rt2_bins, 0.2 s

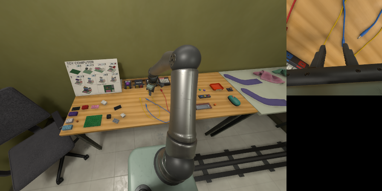R 567 9 88, 0 0 -100, -77 63 0, 38. Base. Head -6 50. Camera 9 142 729, 64 -7 -77, -11 -99 0

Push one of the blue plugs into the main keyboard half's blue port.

0 123 147 116 128 128 117 190 128 128 128 128 128
